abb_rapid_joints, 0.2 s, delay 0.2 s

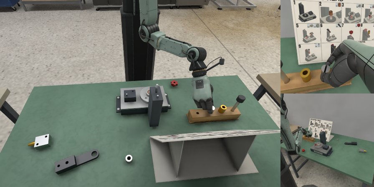R joints -29 0 100 -21 -58 74, 590 239 81, 26 45 -86, 87 -50 0, 9, tips 20 36 148, 21 77 150, 9 52 78, -13 50 70. Torso joints 785. Base. Camera 993 -177 677, -67 12 -73, 15 99 2
MoveAbsJ [-28.6,0.4,100.1,-20.7,-58.0,73.6], vmax, fine, tool0;
g_MoveTo 9.5;
Set_thumb [19.7,36.3,148.2];
Set_index [20.5,77.3,149.8];
Set_middle [8.5,52.5,77.7];
Set_ring [-13.5,50.2,70.2];
Set_torso [785.0];
Set_base [0.0,0.0,0.0];

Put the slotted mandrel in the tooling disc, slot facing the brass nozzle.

MoveAbsJ [-29.0,-1.7,109.1,-24.5,-67.1,77.2], vmax, fine, tool0;
g_MoveTo 0.0;
Set_thumb [20.7,45.8,146.0];
Set_index [21.8,68.1,147.6];
Set_middle [8.5,53.3,76.3];
Set_ring [-13.5,51.7,67.0];
